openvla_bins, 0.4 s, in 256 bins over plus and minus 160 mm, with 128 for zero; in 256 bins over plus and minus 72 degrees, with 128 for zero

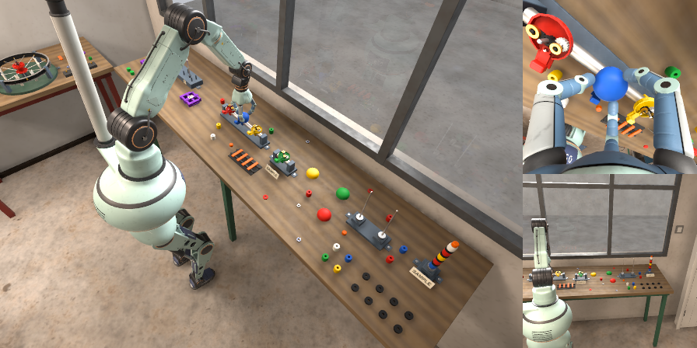R -88 -284 1458, 0 63 77, 77 49 -40, 51, tips 0 -33 146, 32 11 145, -26 22 146. Base. Camera 1021, 0 -64 -76

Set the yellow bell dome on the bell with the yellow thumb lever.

128 127 127 128 128 128 114 128 125 128 129 133 129 125 126 129 128 128 128
